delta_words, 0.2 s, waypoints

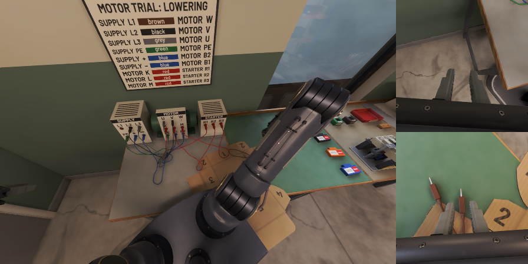R 444 692 337, 42 88 -22, -46 -1 -89, 24. L -616 494 141, 10 88 46, 98 0 -21, 24. Base. Head -31 52. Camera 749, 0 78 62, 100 0 0

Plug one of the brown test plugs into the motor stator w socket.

R right 7 down 1 away 4 ccw 3 L right 0 B500500500
